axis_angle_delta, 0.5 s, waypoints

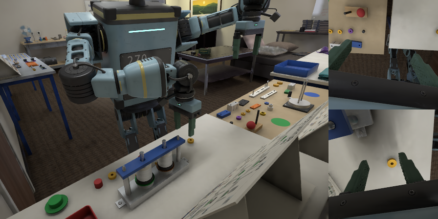R 435 -37 93, 0 0 -100, -99 -17 0, 56. L 394 298 313, 0 0 -100, 0 -100 0, 110. Base. Camera 900 -379 462, -78 44 -45, 51 86 -4

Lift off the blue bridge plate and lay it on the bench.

right position: 4.5 -9.9 6.2; rotation: -0.56 0.73 0.39 0.3
left position: 0.0 0.0 0.0
base: 0.0 0.0 0.0
